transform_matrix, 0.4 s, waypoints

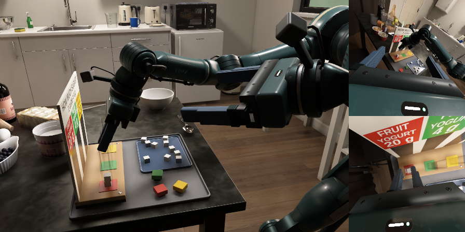R 683 -61 147, 44 5 -89, 11 -99 0, 23. L 481 116 316, 74 -63 -22, -60 -78 20, 110. Base. Camera 572 501 454, -9 -91 -40, -99 10 -2
right matrix: 0.890 0.105 0.444 0.683 0.095 -0.994 0.047 -0.061 0.446 0.001 -0.895 0.147; gripper: 0.023
left matrix: 0.299 -0.600 0.742 0.481 0.014 -0.775 -0.632 0.116 0.954 0.200 -0.223 0.316; gripper: 0.110
base: 0.000 0.000 0.000

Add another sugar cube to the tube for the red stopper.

right matrix: 0.889 0.112 0.445 0.630 0.100 -0.994 0.050 -0.099 0.448 0.000 -0.894 0.155
